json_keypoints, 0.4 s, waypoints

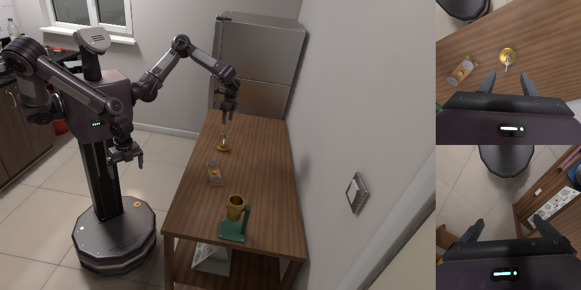R 375 -12 149, 0 0 -100, 0 100 0, 110. L 308 593 195, 0 0 -100, -26 97 0, 54. Base. Camera 1208 -296 872, -61 57 -56, 63 77 10
{"right": {"points": [375.3, -12.1, 269.2, 375.1, -77.3, 149.3, 375.0, 52.7, 149.1]}, "left": {"points": [307.8, 592.7, 315.0, 298.0, 628.5, 195.0, 317.3, 557.0, 194.9]}, "base": [0.0, 0.0, 0.000]}

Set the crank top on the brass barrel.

{"right": {"points": [375.4, -11.6, 269.1, 375.3, -76.8, 149.2, 375.3, 53.2, 149.0]}, "left": {"points": [308.6, 589.5, 154.5, 298.8, 625.4, 34.6, 318.1, 553.8, 34.5]}, "base": [0.2, 0.0, 0.000]}
